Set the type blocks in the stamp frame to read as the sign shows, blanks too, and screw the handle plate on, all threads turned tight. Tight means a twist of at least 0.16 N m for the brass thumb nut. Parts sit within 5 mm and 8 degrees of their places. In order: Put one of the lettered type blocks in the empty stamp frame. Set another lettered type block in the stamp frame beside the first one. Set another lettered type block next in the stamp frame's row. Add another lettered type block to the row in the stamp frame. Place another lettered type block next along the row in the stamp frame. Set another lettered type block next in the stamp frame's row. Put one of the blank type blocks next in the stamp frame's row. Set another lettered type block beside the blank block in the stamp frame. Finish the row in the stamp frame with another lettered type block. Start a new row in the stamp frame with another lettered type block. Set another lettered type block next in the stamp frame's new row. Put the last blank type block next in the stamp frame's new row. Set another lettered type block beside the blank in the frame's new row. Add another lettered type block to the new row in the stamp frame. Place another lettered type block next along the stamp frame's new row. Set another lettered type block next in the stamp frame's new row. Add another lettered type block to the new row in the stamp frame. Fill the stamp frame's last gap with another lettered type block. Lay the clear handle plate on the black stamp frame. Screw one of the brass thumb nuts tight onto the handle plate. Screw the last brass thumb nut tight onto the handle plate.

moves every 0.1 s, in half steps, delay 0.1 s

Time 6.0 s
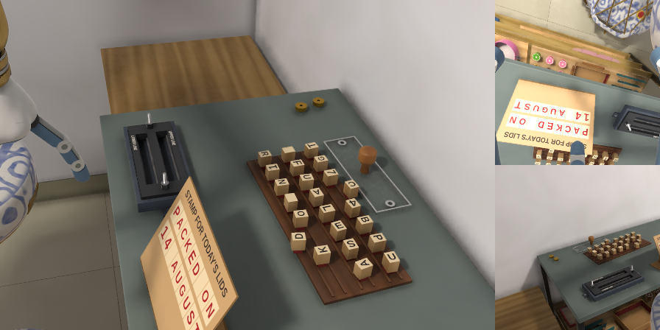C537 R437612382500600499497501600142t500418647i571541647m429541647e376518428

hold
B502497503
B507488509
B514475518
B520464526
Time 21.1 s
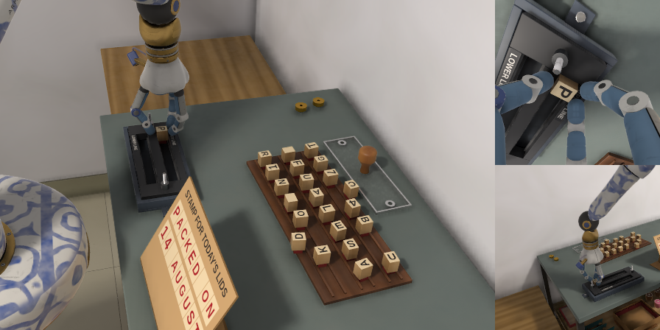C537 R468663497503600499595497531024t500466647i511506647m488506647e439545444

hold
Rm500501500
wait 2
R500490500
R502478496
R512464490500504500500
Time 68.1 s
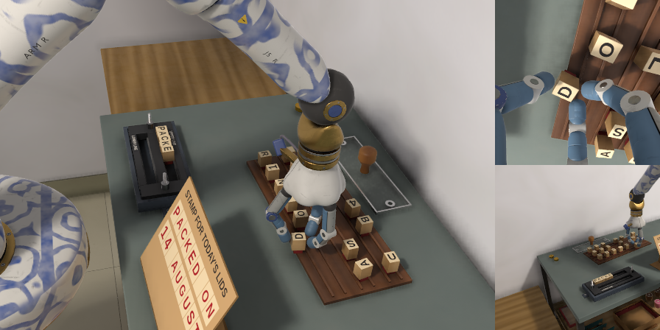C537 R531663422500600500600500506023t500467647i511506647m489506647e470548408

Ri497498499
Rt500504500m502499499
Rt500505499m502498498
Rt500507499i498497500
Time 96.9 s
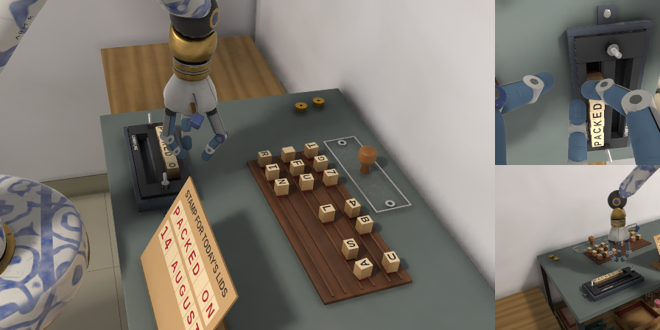C537 R481653464494600500406494534024t500466647i512506646m489507646e458536409

R544496493499576497500
R544498493499576497500
R544498493498578499500
R544500493498578499500
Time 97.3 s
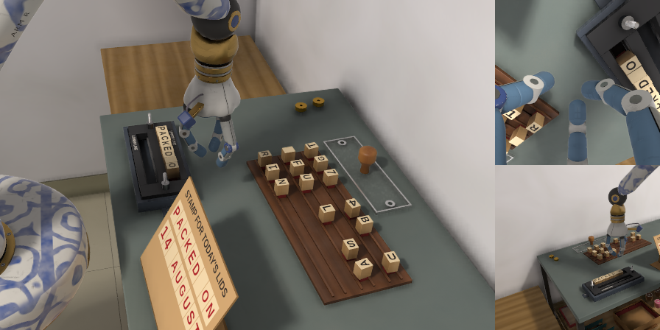C537 R492652462497600503447496584024t500466647i512506646m489507646e457536410

R545500495498576499500
R545500495498576499500
R544500493496578498500
R544500493496578498500
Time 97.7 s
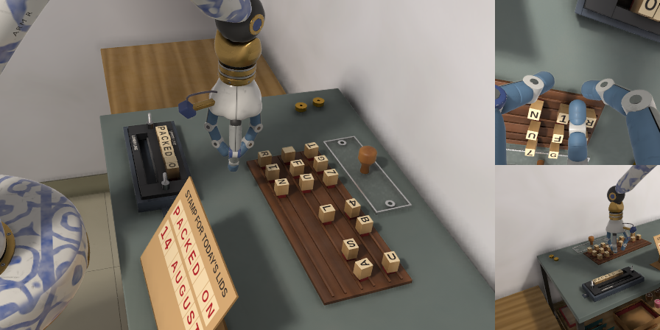C537 R502652461499600503503497600024t500466647i512506646m489507646e458538413

R546500493498578499500
R546500492498576499500
R544498493498576499500
R544500493497578501500
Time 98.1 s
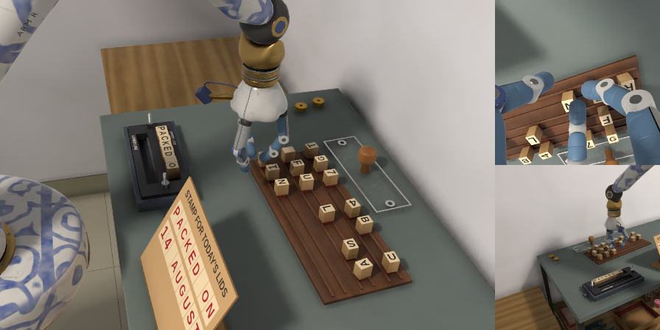C537 R510652459500600502552499585024t500466647i512506646m489507646e459541417

R546504493497576501500
R550512493498572499500
R548518493500564500500
R534524494500542500500
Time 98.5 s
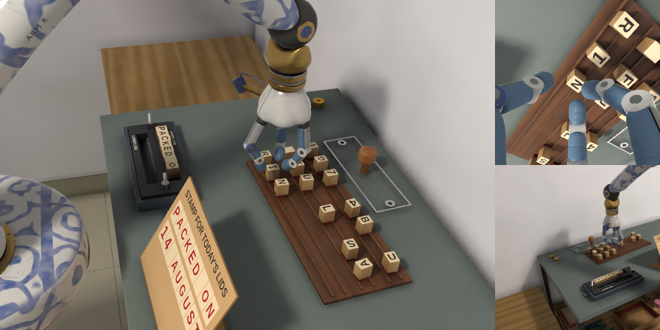C537 R522653457500600500593500537024t500466647i512506646m489507646e462546422

R515526496
R504516500
R500506500
R500500500500500500500
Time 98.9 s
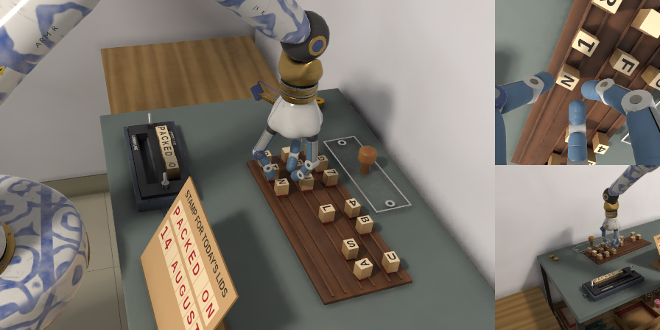C537 R525658457500600500597500525024t500466647i512506646m489507646e466550424

hold
hold
R500510500
R502518501500502500500
R502520501
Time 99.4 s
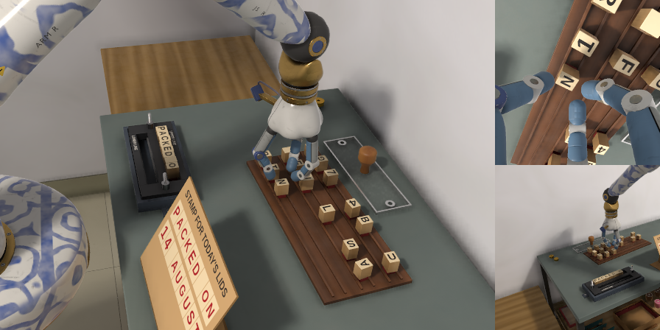C537 R525658457500600500597500525024t500466647i512506646m489507646e466551424

R500516500
R498512499
R498508499
R500504500
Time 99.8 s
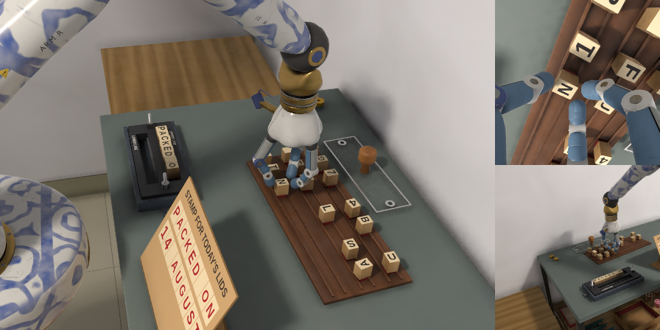C537 R526662457499600500597501524024t500466647i512506646m489507646e467553425

hold
R500500500
hold
Rt500505500i497499500m503498500
hold
